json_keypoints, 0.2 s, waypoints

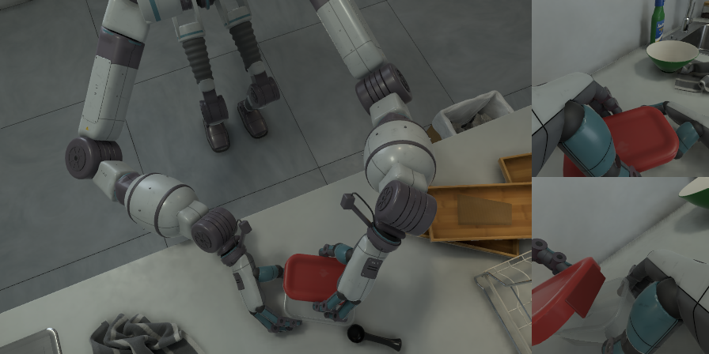R 943 -141 23, 49 77 -42, 85 -53 2, 72, tips 21 12 154, 30 104 155, 9 104 154. L 933 -78 127, -21 -37 -90, -88 48 1, 92, tips 22 -1 153, 29 -113 155, 6 -114 155. Camera 997 -241 1048, -33 14 -93, 38 93 0
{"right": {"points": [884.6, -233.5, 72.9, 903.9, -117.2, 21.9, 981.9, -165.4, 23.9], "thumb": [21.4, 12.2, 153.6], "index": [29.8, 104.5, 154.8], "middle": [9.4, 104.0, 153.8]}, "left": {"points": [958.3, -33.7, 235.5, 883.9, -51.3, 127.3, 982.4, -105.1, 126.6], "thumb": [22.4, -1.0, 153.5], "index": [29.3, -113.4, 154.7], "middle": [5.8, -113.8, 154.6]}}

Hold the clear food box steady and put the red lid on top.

{"right": {"points": [886.8, -232.2, 63.8, 910.4, -119.3, 13.1, 975.9, -159.4, 12.5], "thumb": [21.4, 19.9, 153.4], "index": [29.7, 98.0, 154.7], "middle": [5.5, 99.5, 154.6]}, "left": {"points": [986.4, -47.8, 226.9, 919.1, -67.4, 117.9, 1003.4, -116.8, 118.5], "thumb": [23.2, -19.4, 154.0], "index": [29.8, -102.5, 155.9], "middle": [6.0, -107.3, 154.5]}}
